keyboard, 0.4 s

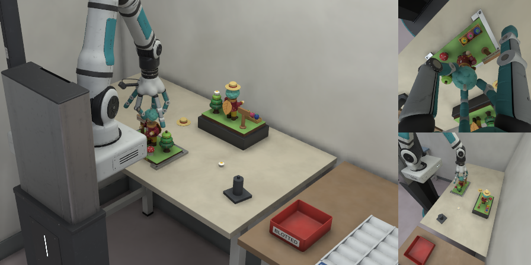R -158 1028 1857, 0 100 0, 70 0 72, 50, tips 0 -32 146, 100 -33 140, 19 27 146, -20 26 147, -97 -32 142. Base. Camera 1176, 1 51 86, 100 -2 0

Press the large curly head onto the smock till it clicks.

> a1 f6 s1 x15 ring 0 2 1
